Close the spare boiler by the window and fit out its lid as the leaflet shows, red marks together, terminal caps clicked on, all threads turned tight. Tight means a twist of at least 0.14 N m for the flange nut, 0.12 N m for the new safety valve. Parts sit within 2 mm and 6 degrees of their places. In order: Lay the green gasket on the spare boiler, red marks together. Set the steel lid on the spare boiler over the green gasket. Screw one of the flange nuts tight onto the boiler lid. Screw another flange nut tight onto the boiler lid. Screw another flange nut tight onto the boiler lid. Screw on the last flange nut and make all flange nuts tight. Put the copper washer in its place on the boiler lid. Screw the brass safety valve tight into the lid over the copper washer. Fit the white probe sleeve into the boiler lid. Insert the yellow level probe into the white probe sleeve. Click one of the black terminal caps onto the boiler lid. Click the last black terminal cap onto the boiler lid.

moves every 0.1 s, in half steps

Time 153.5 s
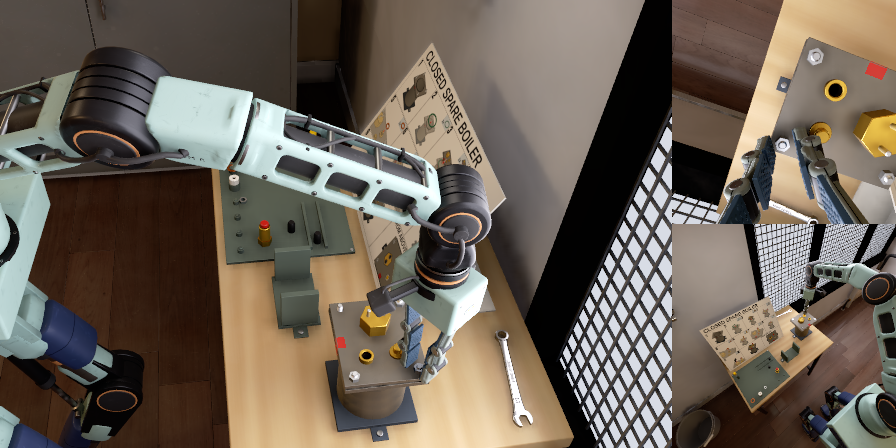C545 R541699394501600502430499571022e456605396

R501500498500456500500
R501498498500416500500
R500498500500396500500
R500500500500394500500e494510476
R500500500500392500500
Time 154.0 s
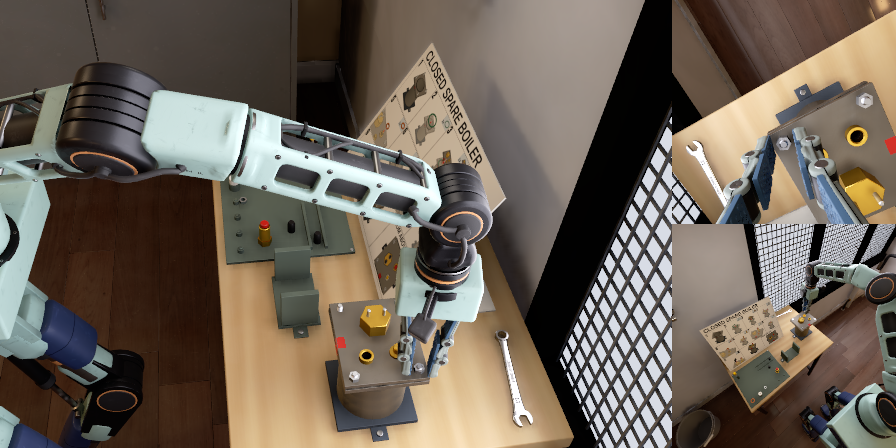C545 R541698394501600501400501507022e455607392

R501500498500392500500
R500500500500392500500
R498500499500392500500e498514479
R500500500500394500500
R500502500500394500500
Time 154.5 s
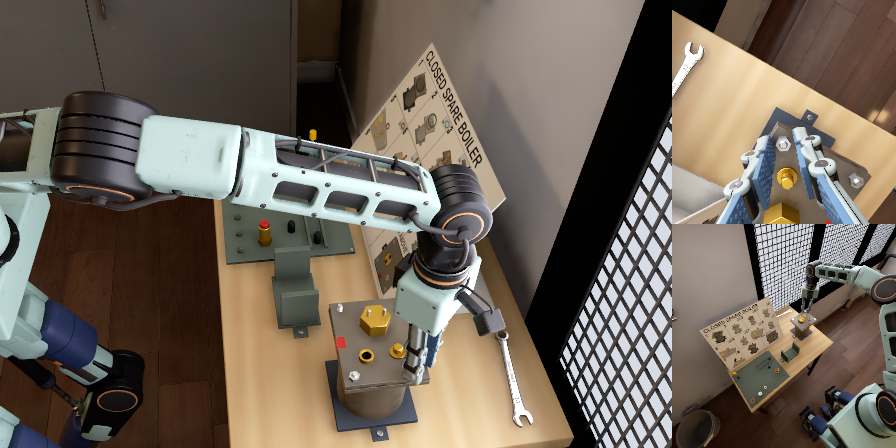C545 R541698394502600501449502414022e454610387

R499500502500394500500
R500500500499392502500e501518482
R501500498499392502500
R500502500500392500500
R500500500500392500500
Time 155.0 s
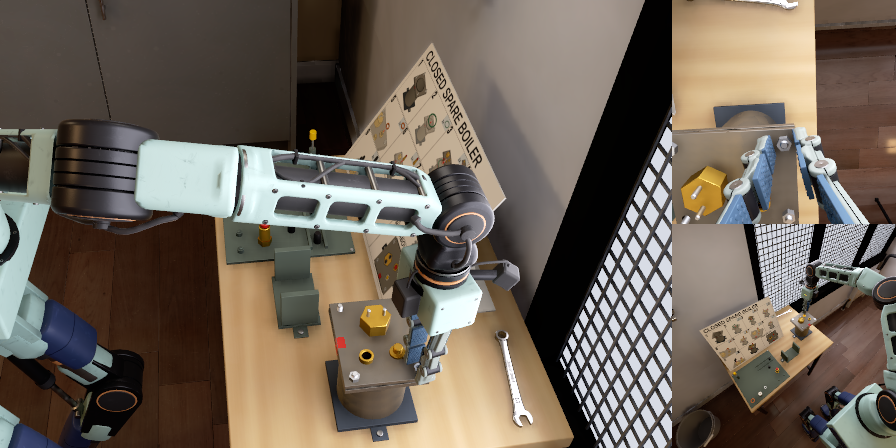C545 R541698394501600501536501407022e454614383

R500500500500392500500e500518485
R500502500500394500500
R500502500500394500500
R500498500500392500500e501516488
R500500500500394500500
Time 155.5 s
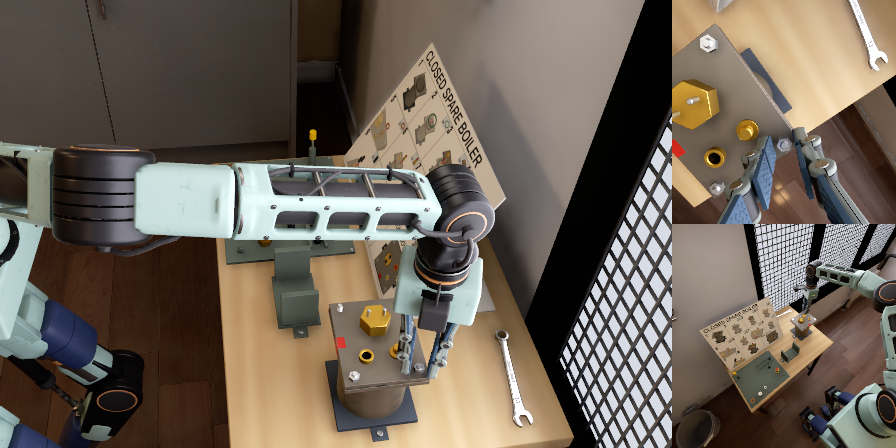C545 R541698393501600502600499491022e454618379

R500502500500394500500
R500500500500392500500e502514492
R500500500500394500500
R500502500500392500500e501518490
R499502502500392500500
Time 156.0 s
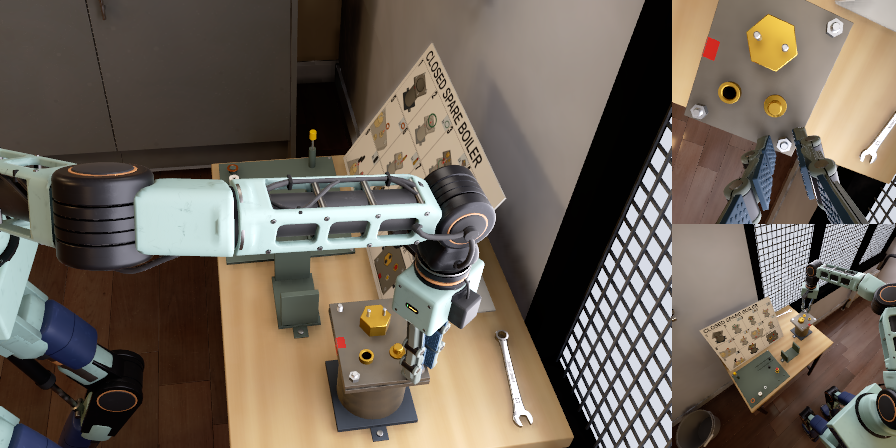C545 R541698393501600502561498579022e454622377

R500502500500400500500
R500500500500438500500
R500500500500478500500
hold
hold
R500500500500500500478
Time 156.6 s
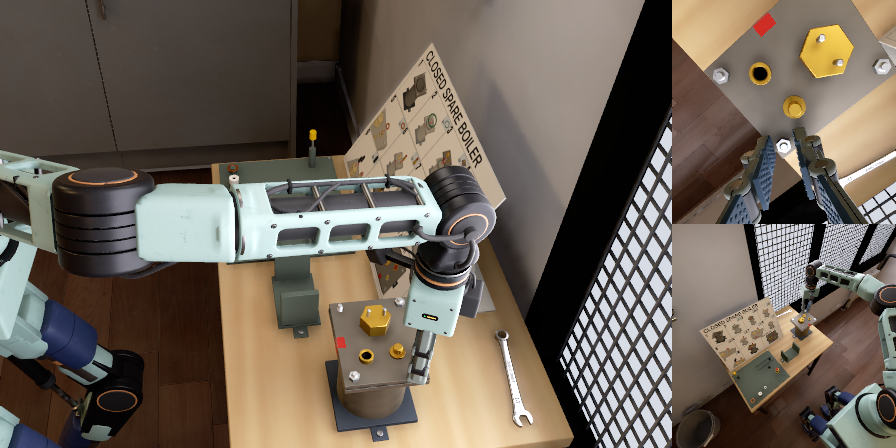C545 R541698393501600502527498596022e454623376

hold
hold
hold
hold
hold
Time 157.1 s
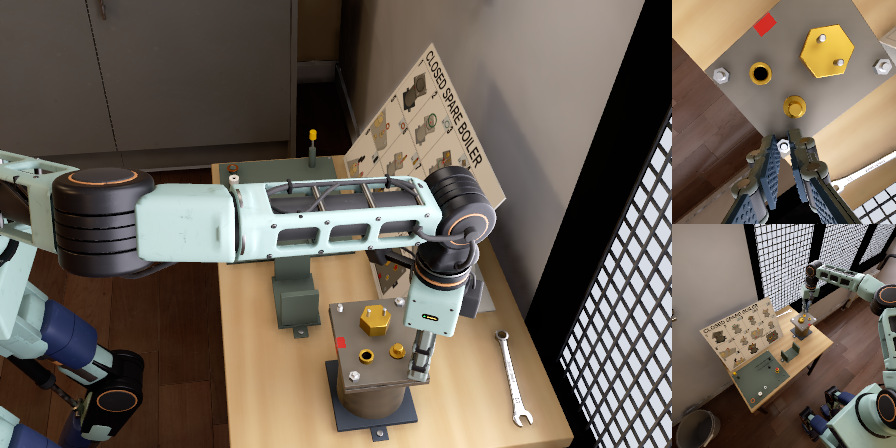C545 R541698393501600502527498596012e454623376

R500500500500508500500
R500500500500546500500e500500500
R500500500500586500500
R500500500498602499500
R500500500498606499500e500488506
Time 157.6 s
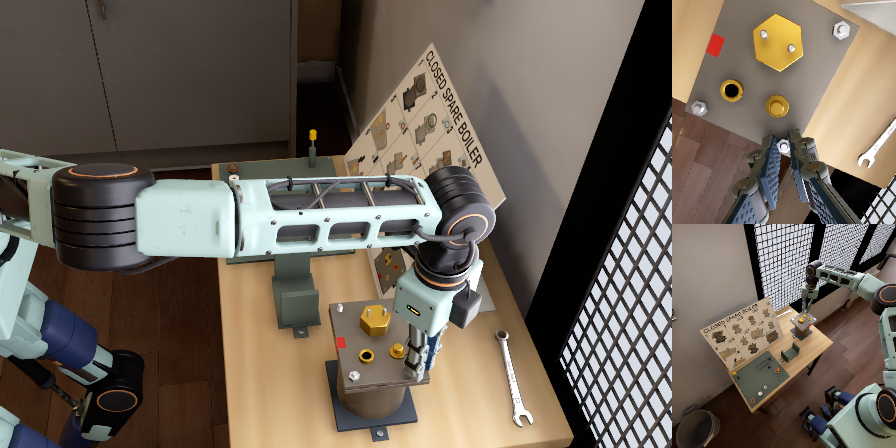C545 R541698393501600502572498569012e454621377

R500502500500608500500
R500502500500606500500
R500502500500606500500
R500502500500606500500e500488508
R498502499500608500500
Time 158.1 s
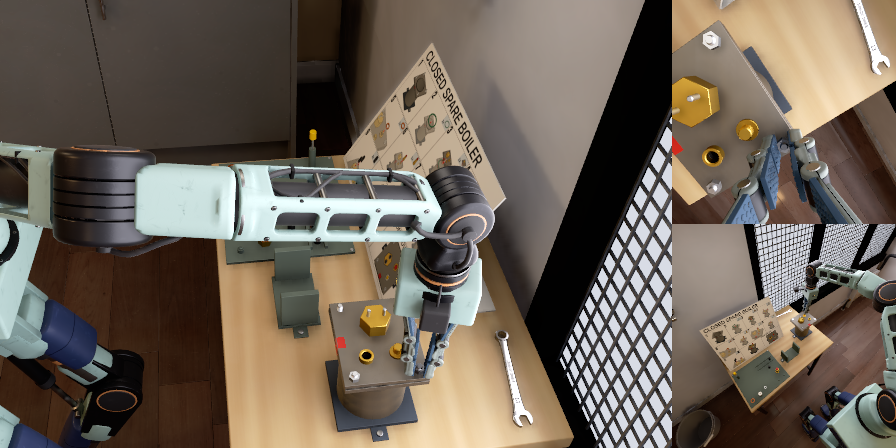C545 R541698393502600502599499485012e454618379

R498502499500604500500
R498502499500606500500
R498502499500606500500e501490511
R498502499500608500500
R498500499500608500500
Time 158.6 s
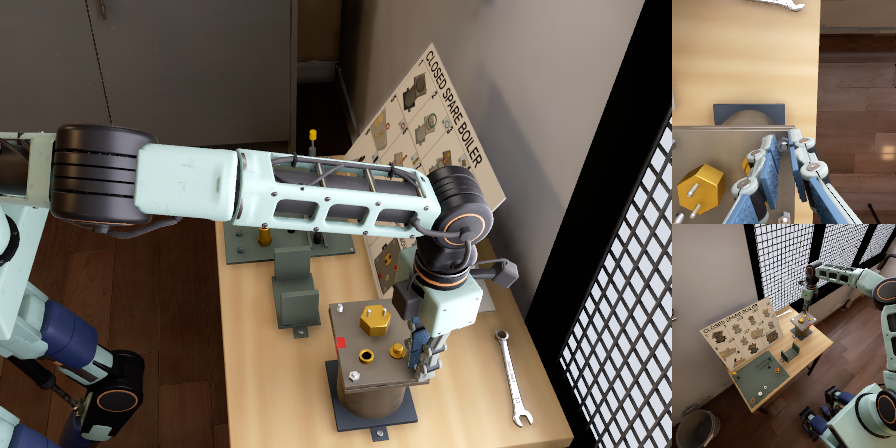C545 R541698394502600501532501405012e454614383

R498500499499606502500
R498500499500606500500e503490511
R498500501500608500500
R498500501500608500500
R498500501500606500500
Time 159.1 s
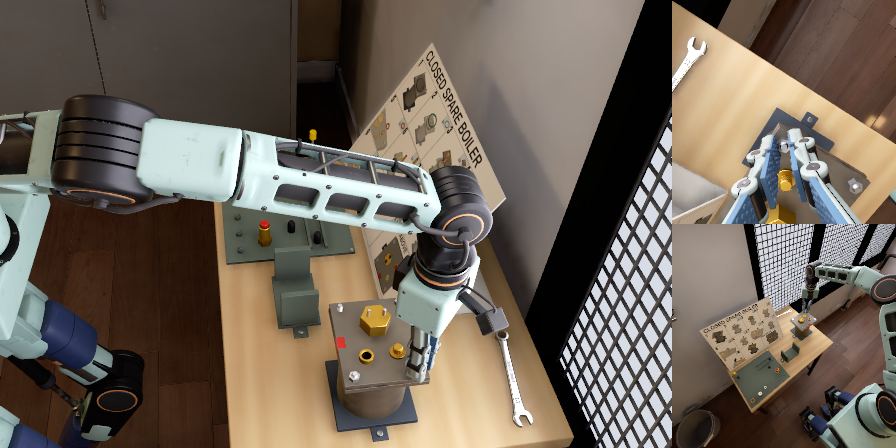C545 R541699394502600501445502416012e455610387

R498500501500608500500
R499500502502608501500e502492515
R499500502500606500500
R499500502500606500500
R499500502500606500500
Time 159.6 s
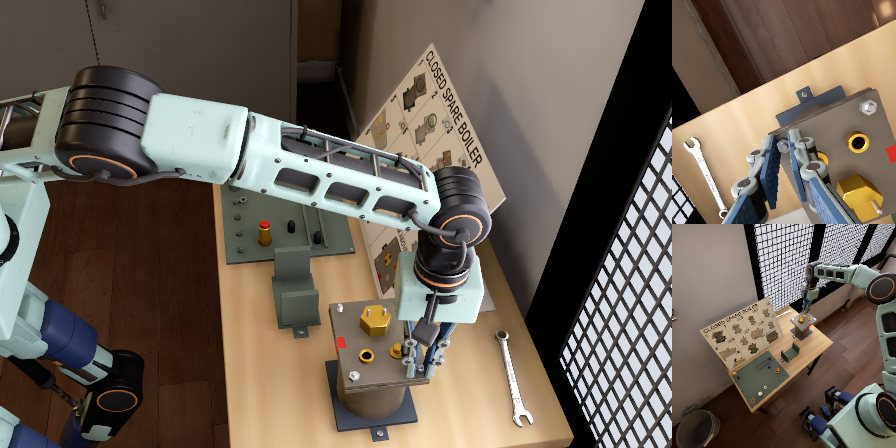C545 R541699394501600501401501512012e455607392

R499500502500606500500e502492515
R499500502500600500500
R499500502500562500500
R499500502500522500500
hold
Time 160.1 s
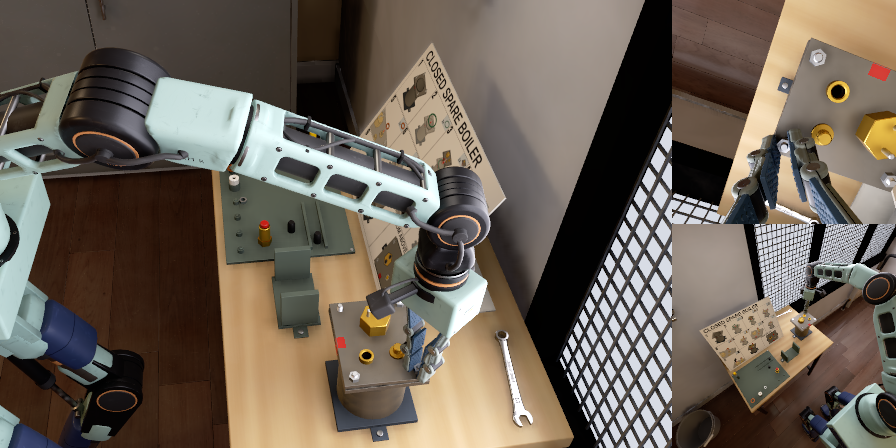C545 R541699394501600501430500572012e456605396

R499500502500500500500
hold
R499500502500500500510
hold
hold
R501500498
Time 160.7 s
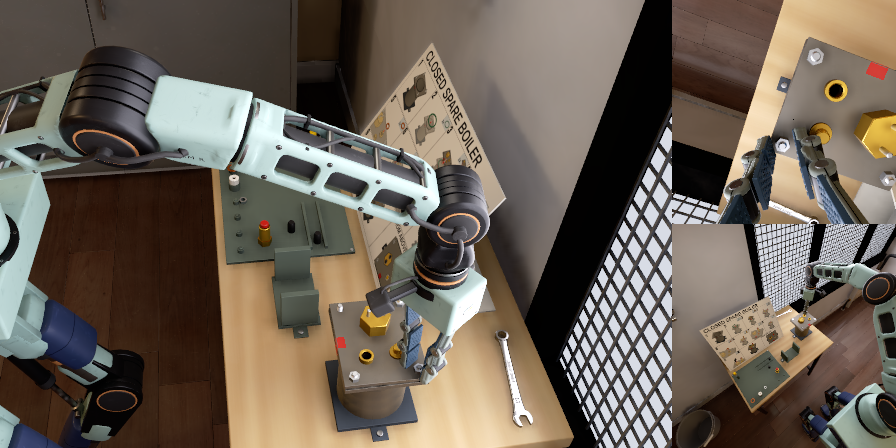C545 R541699394501600501430500572022e456605396

R501500498500492500500
R501500498500454500500
R500498500500416500500
R500498500500398500500e496510478
R500498500500392500500
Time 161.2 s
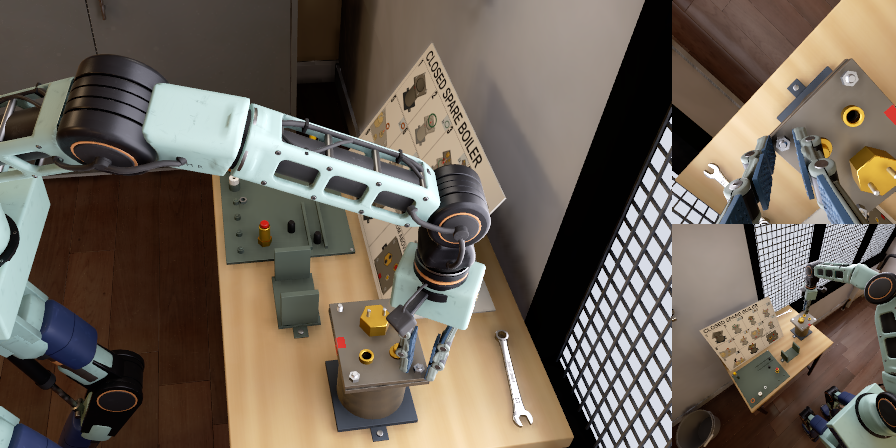C545 R541699394501600501404501527022e455606393

R501500498500392500500
R501500498500394500500
R500502500500394500500e500514477
R500500500500392500500
R500500500499392502500
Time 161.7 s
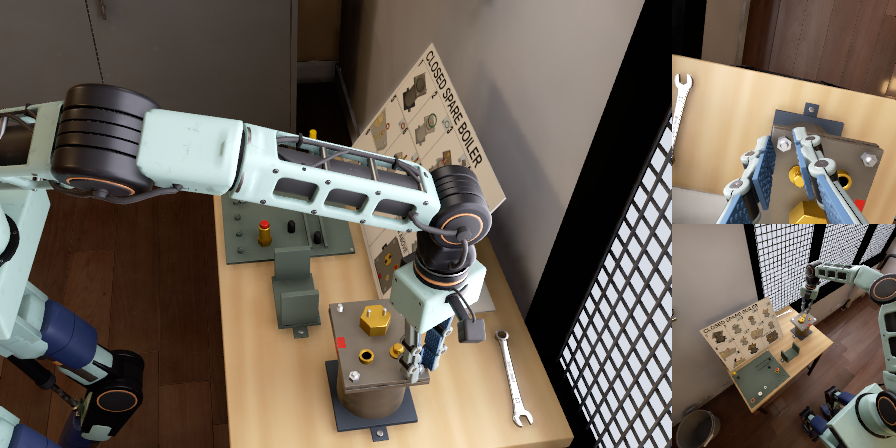C545 R541698394502600502426502433022e455609388

R500500500499392502500e500516485
R500500500500392500500
R498502499500394500500
R500500500500392500500e499516481
R502500501500392500500
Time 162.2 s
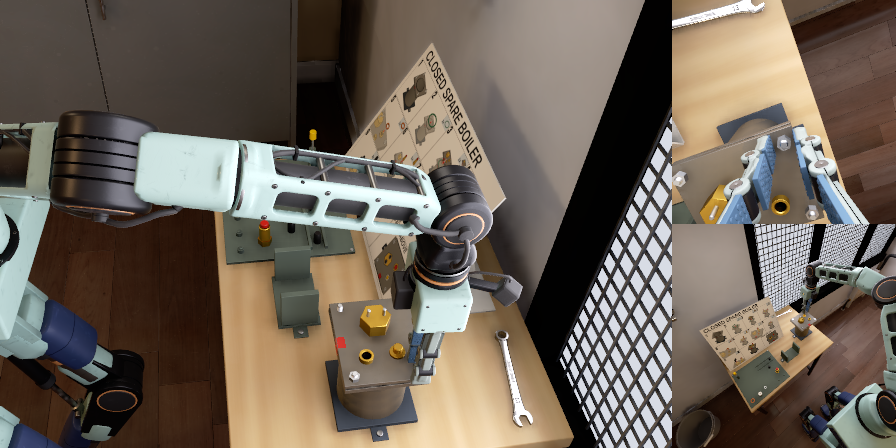C545 R541698394501600501518501402022e454613383

R501500498500396500500
R499500502500392500500e500518485
R499502502500392500500
R501502498499394502500
R500498500500394500500
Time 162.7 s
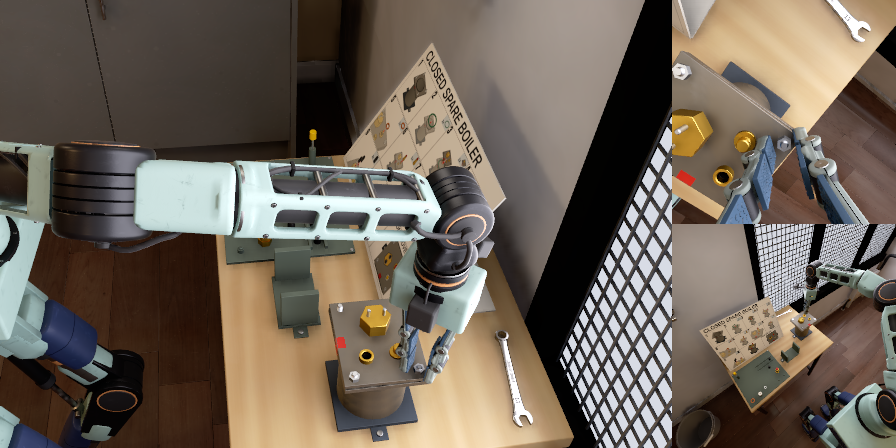C545 R541698393501600502592500461022e454617380

R499500502500392500500e499516487
R500500500500394500500
R500502500500394500500
R500502500500394500500e501516490
R500502500500394500500
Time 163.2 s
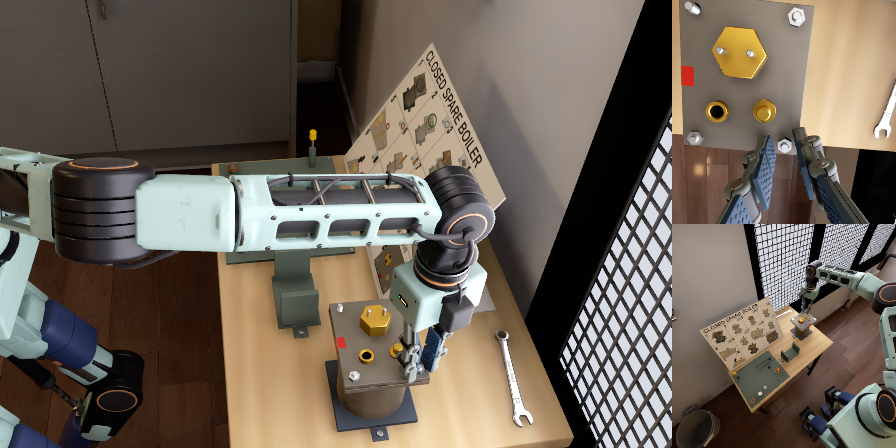C545 R541698393501600502582498558022e454621377

R500502500500394500500
R500502500500400500500e498516491
R500502500500438500500
R500502500500476500500
hold
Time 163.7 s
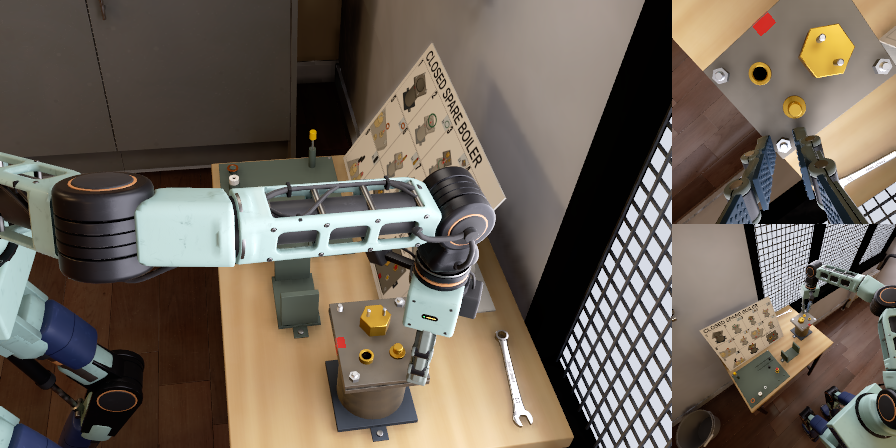C545 R541698393501600502527498596022e454624376

hold
R500502500500500500478
hold
hold
hold
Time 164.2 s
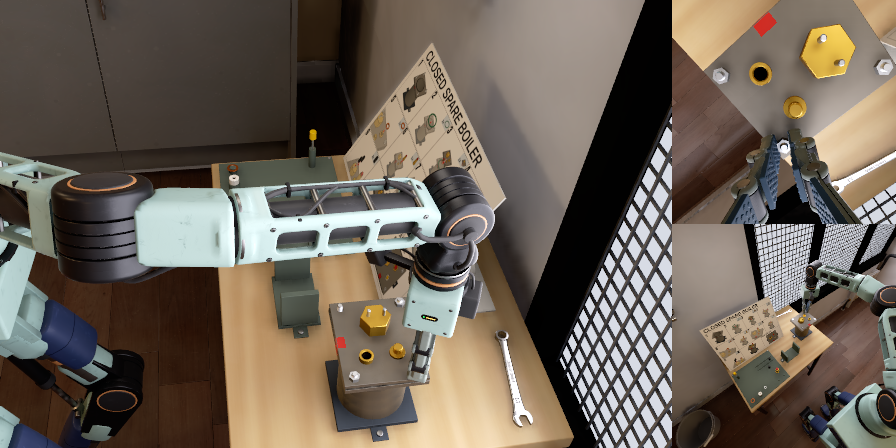C545 R541698393501600501527498596013e454624375

hold
hold
R500500500500526500500
R500500500500568500500
R500500500500596500500
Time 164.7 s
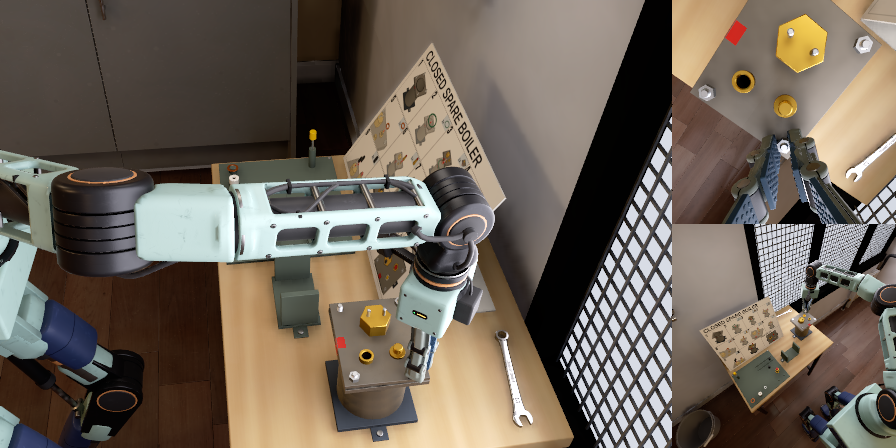C545 R541698393501600502556498583012e454623376

R500500500500606500500e500488506
R500500500500608500500
R500500500500606500500
R500500500500608500500e501486511
R500500500500608500500
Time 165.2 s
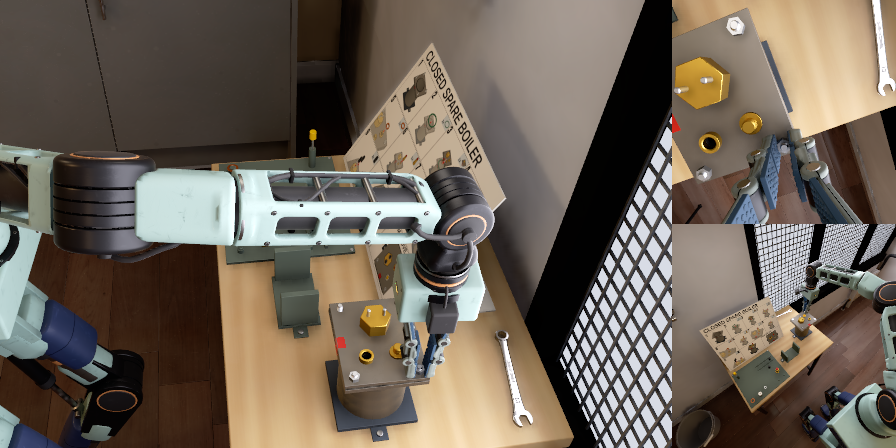C545 R541699393502600502600499497012e454619378

R500500500500608500500
R498500499500610500500e500486508
R498500499500606500500
R498500499500608500500
R498500499500608500500e501488511
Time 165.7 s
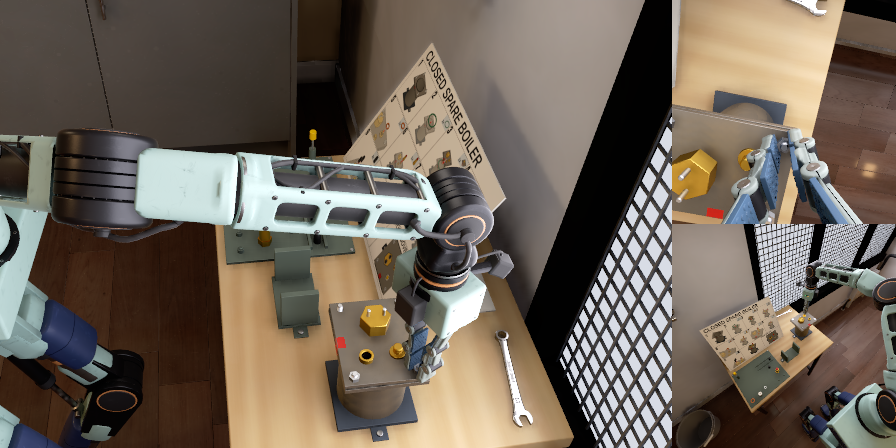C545 R541699394502600502550501413012e454615382

R498498499500608500500
R498498499500606500500
R498498501500606500500
R498498501500606500500e503488513
R498498501500606500500
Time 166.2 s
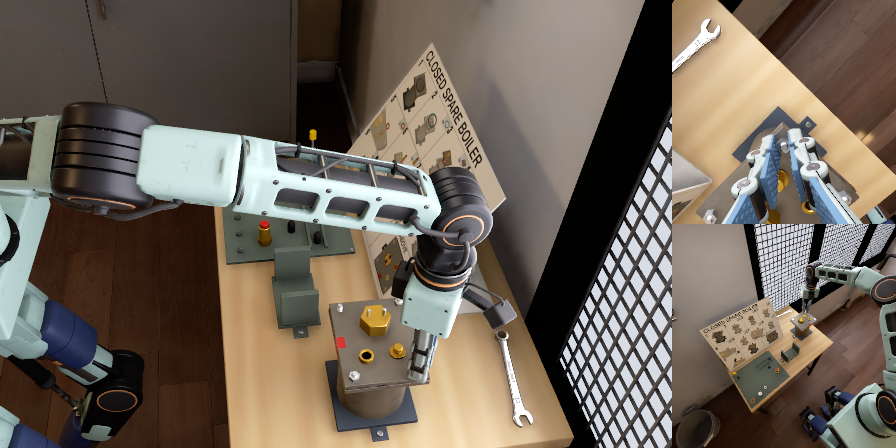C545 R541699394502600501454502411012e454611385

R498498501500608500500
R498498501500608500500
R498498501500608500500e504488518
R499498502500606500500
R499498502500606500500
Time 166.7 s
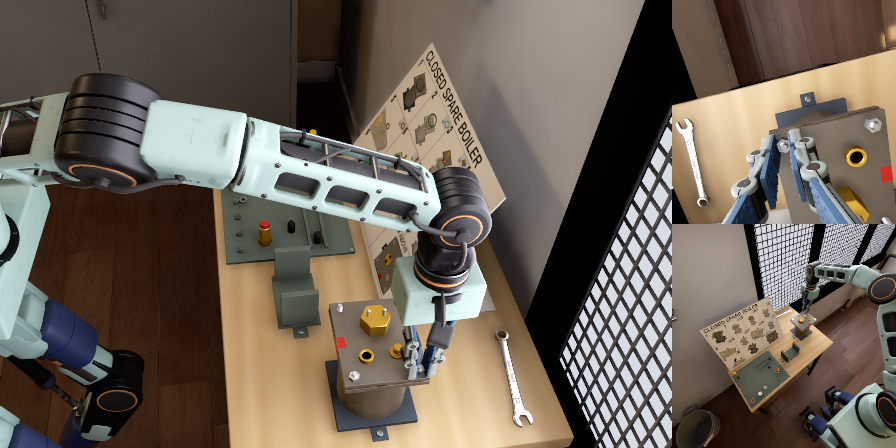C545 R541699394501600501402501481012e455608390

R499498502500608500500
R499498502500608500500e502490517
R499498502500608500500
R499498502500584500500
R499498502500542500500
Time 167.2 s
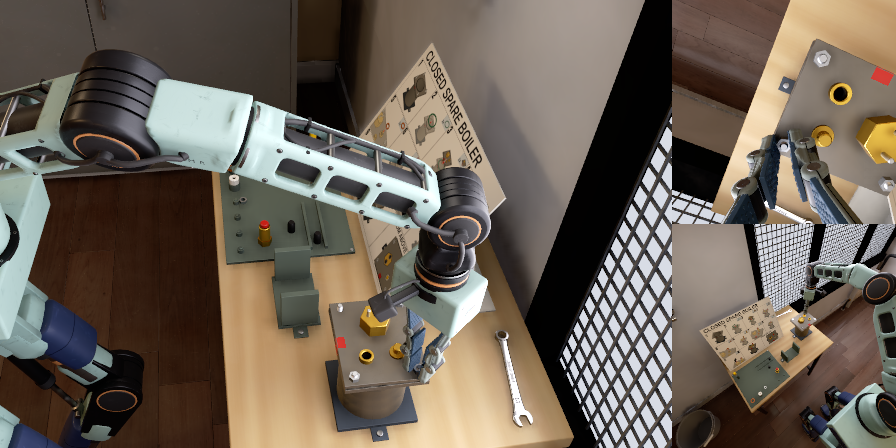C545 R541699394501600502429499570013e456606395

hold
hold
R500498500500502500510
hold
hold
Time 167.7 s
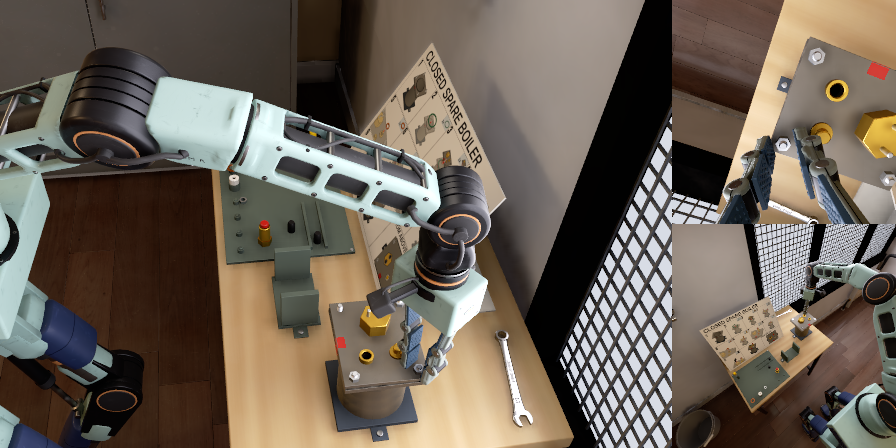C545 R541699394501600502430499571023e456605396

hold
R500500500500492500500
R500500500500454500500
R498498499500414500500e495506480
R498498499500394500500
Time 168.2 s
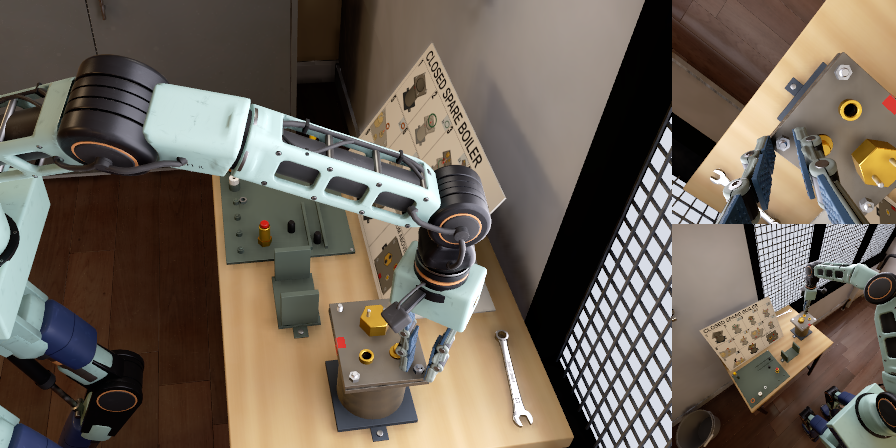C545 R541699394501600502411500545023e456606394

R501496498500388500500
R500498500500388500500e498512479
R500498500500388500500
R500498500500390500500
R500496500500390500500e499514479
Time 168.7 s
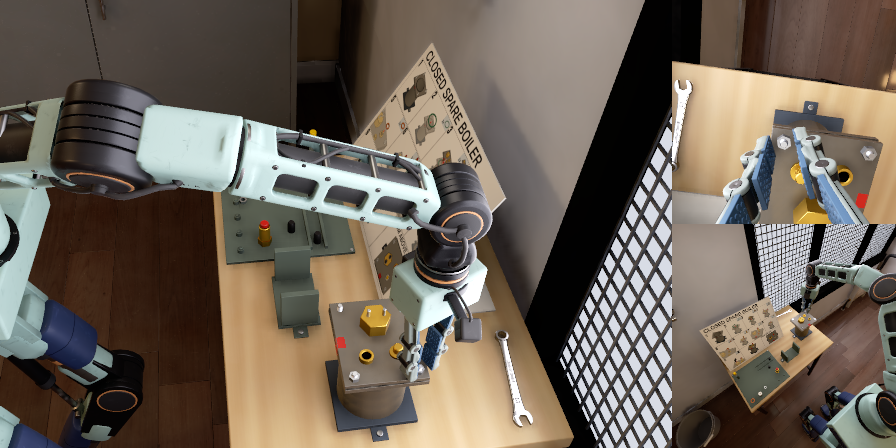C545 R541698394502600501422502437023e455609389

R500498500499388502500
R501498498500388500500
R499496502500390500500
R498496499500392500500e501516482
R500498500500390500500
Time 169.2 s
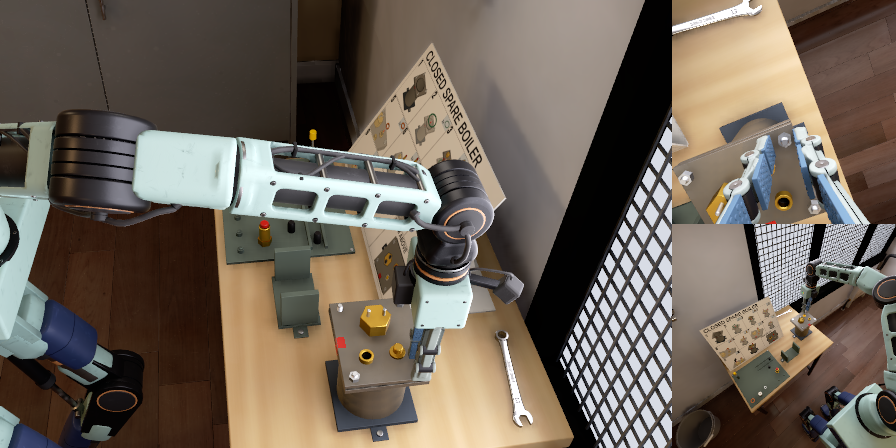C545 R541696394501600502515501401023e454612384

R501498498500388500500
R499498502500390500500
R500498500499390502500e501518488
R500498500499390502500
R500498500500390500500
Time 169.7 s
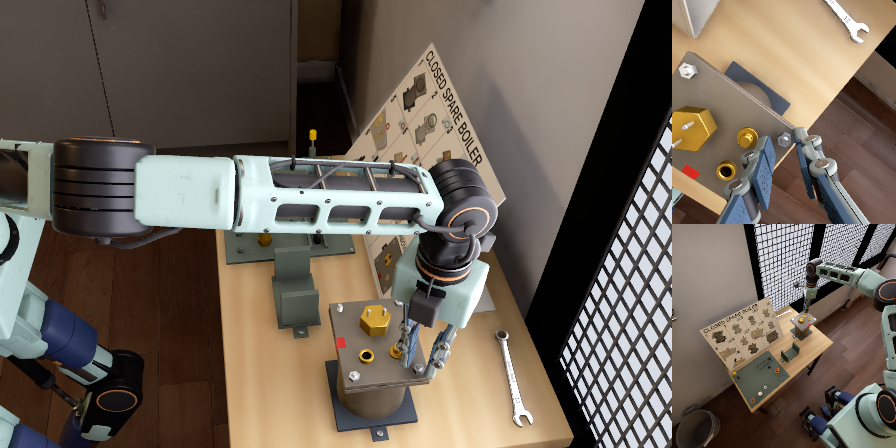C545 R541696393501600502588500453023e454616380

R500496500500390500500e495516486
R500496500500396500500
R500500500500436500500
R500500500500478500500
hold
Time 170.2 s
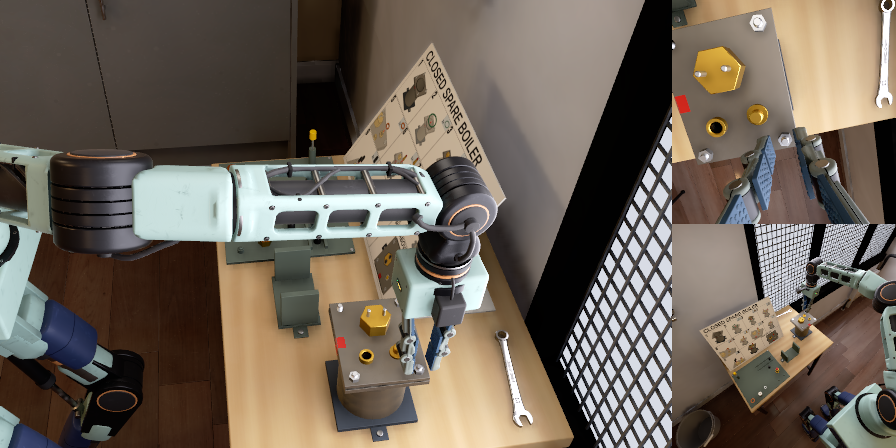C545 R541695393501600501598499521023e454619378

hold
R499484502500498500500
R496464507500494500500
R487444524500486500500
R474436543500478500500
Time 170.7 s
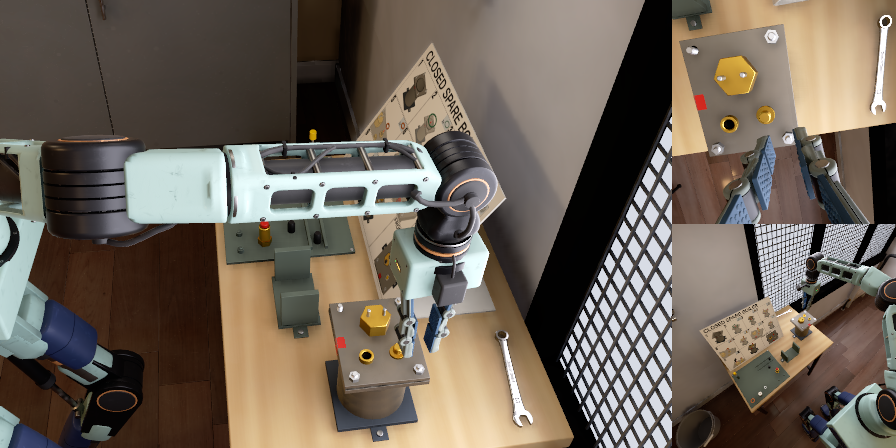C545 R539687397501600502596498529023e453615379

R460442564500472500500e473456499
R449456579500472500500e473458499
R447472589500472500500e477462502
R444484592499470502500e484468506
R443494594501470502500e489476509
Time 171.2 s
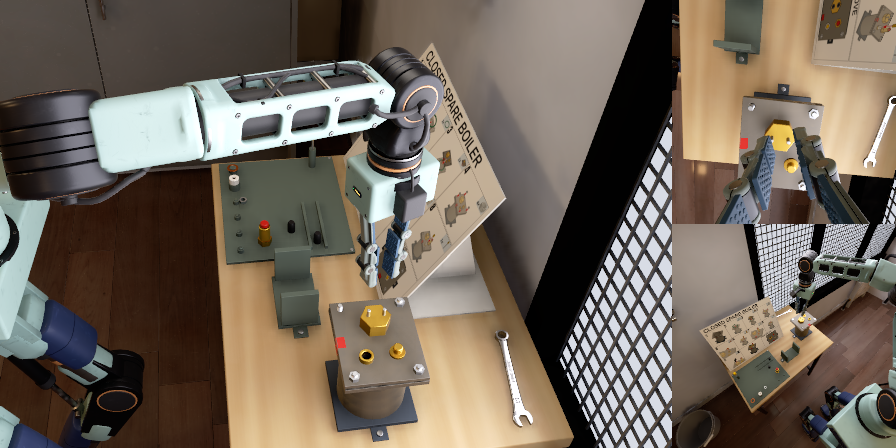C545 R525678419502600500584498554023e446604380

R443500594501472502500e493480511
R443506594502472501500e496484514
R444510592502470501500e502488517
R444514592501470502500e507494521
R446516591501472502496e512496524
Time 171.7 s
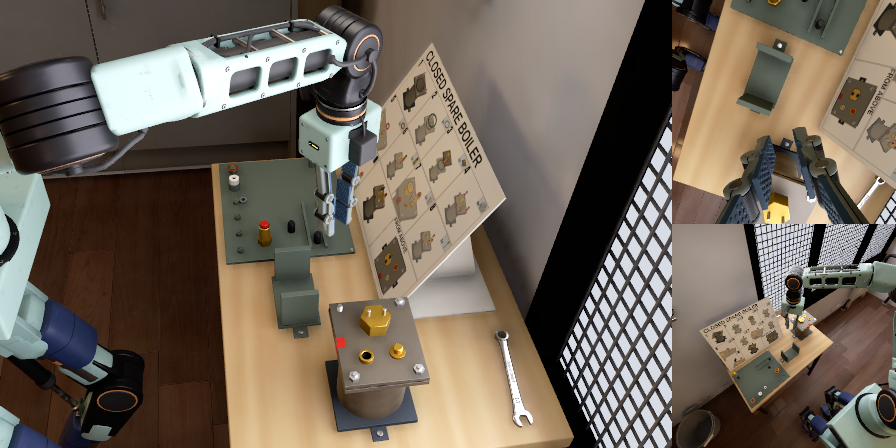C545 R509680445501600501567499575023e445599384

R444518591502472501500e515498527
R444522591500472500500e519500530
R445526589500472500500e524504535
R446530591502470501500e525508538
R447532587502472501500e528512543
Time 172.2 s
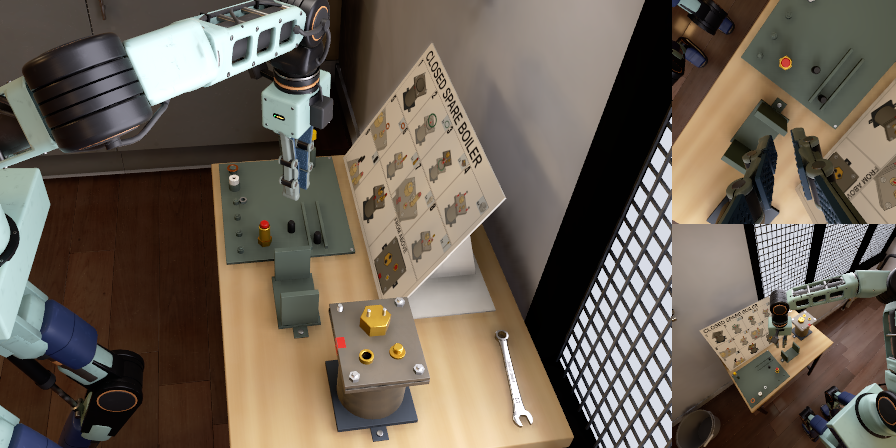C545 R494687469501600501544499590019e451599393

R447536587501472502500
R447540587501472502500
R448546585502470501500
R451550580501470498500
R452554578500470500500e533534561
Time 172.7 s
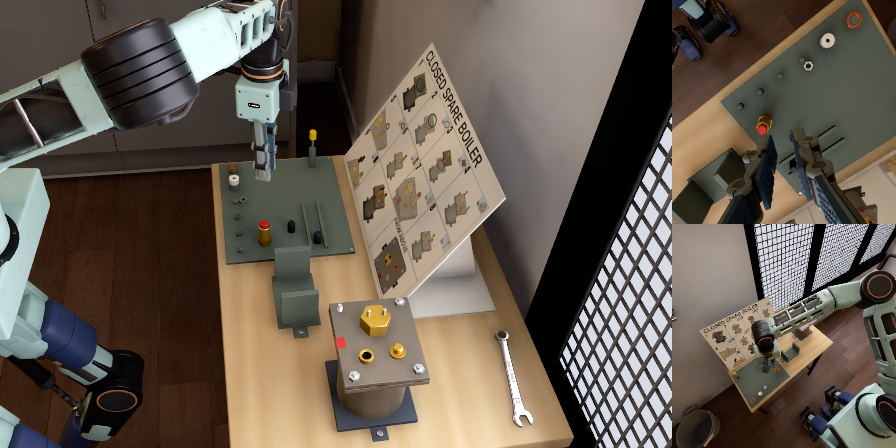C545 R480699492501600500518499598019e459604409

R452562576502472501500e533542561
R458570569502472501500e529544562
R467576551502474501500e525548552
R477578537502476501500
R489566518502482501500
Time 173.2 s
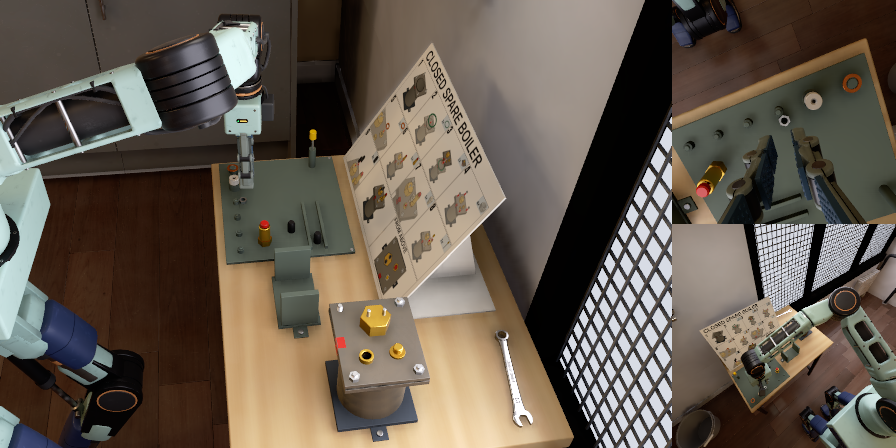C545 R471719507500600501494499600019e467616425

R496544507
R500522500501498498500
hold
hold
hold
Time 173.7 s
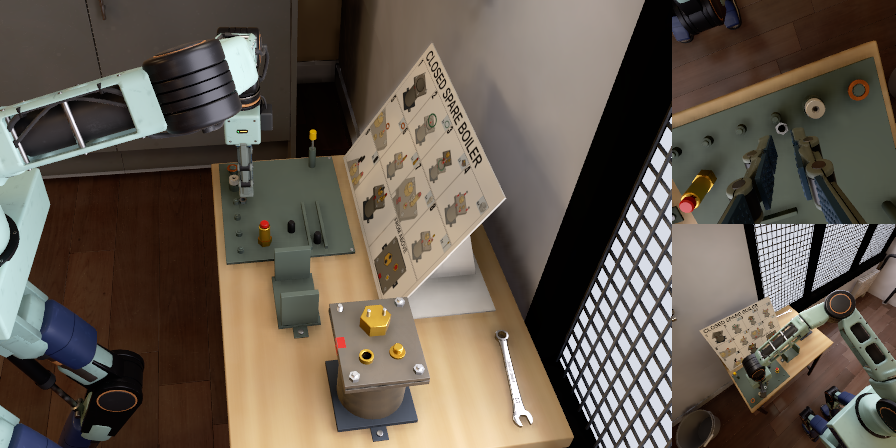C545 R471723508500600501492499600019e468619427

R500500500
hold
R500504500
R498510499
R498518499502500501500
R498524499
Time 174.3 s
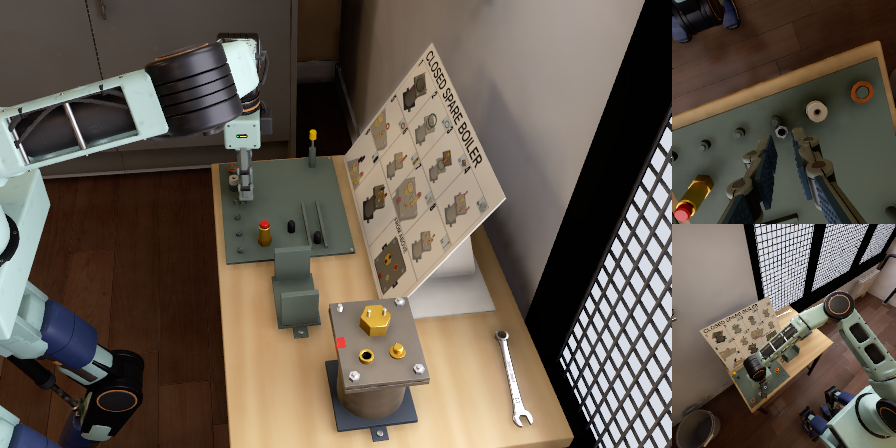C545 R471726507500600502492498600019e468620427

R501526498
R500524500
R500516500
hold
R500502500
hold
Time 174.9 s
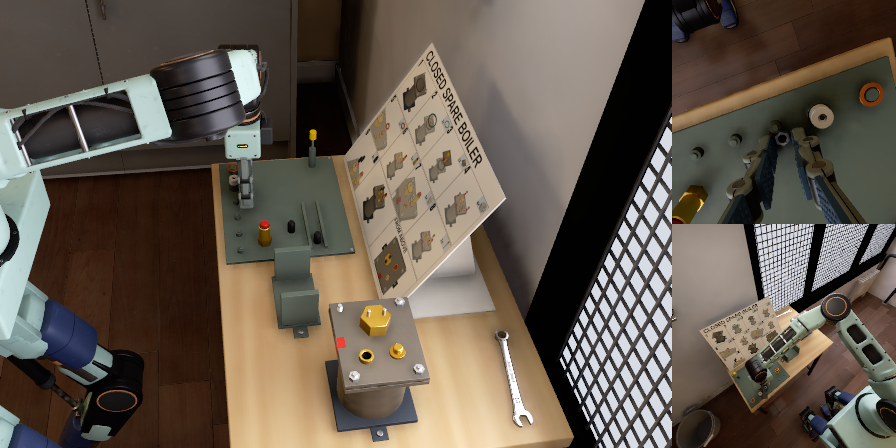C545 R471730507500600502492498600019e469622428

hold
R500500500500500500481
hold
hold
hold
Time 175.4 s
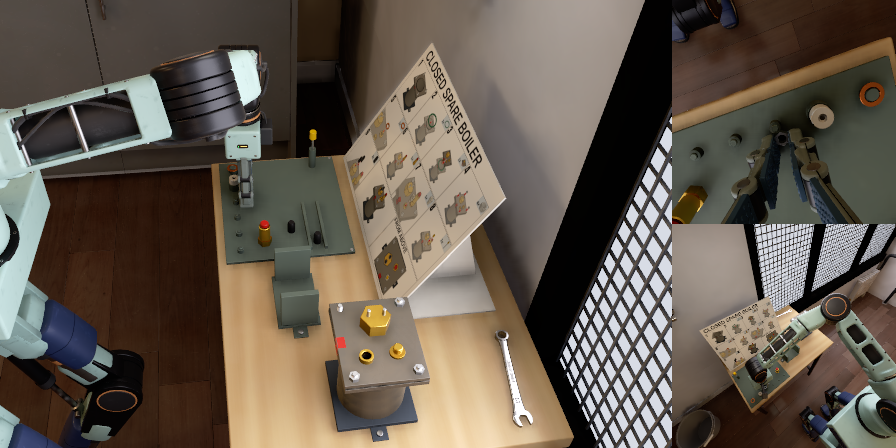C545 R471731507500600502492498600013e469622428

hold
hold
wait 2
R500482500e499496496
R500464500e496488493
R501444496e490472485
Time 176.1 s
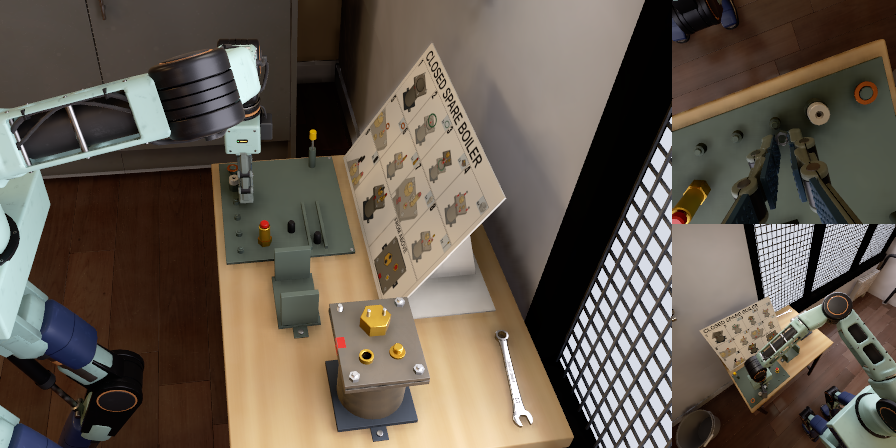C545 R471727507500600502492498600012e469621427

R505428489e485462477
R513414475e481454462
R522410456e477454446
R528414441e474458435
R533422430e473464432
